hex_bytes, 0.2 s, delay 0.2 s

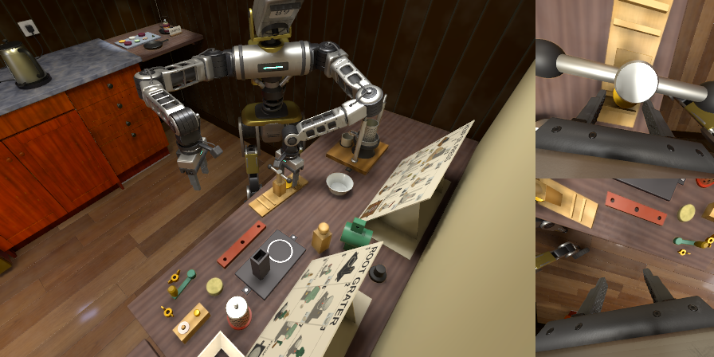R -230 600 589, 0 100 0, -17 0 -98, 63. L 55 798 769, -3 100 -5, -67 2 75, 64. Base. Camera 846, -3 72 70, 100 4 0

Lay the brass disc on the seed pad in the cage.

8008008008008008006D780B8098428008008006A9800800800
